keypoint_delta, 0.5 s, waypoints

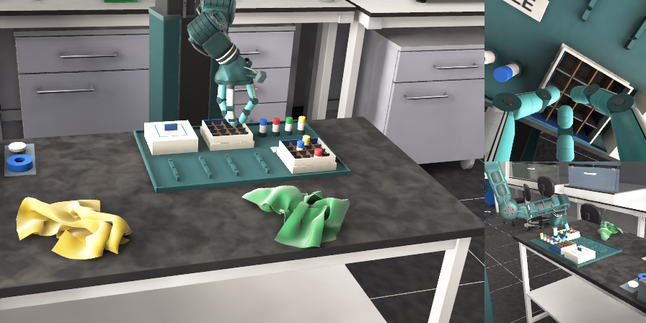R 28 671 1560, 10 99 -12, -96 6 -29, 16, tips 0 -17 152, 14 8 152, -14 8 152. Base. Camera 1584, 3 45 89, 100 -7 0

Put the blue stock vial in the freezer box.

R560479512490503502474502540t500496500i503502500m497502500 B500500500
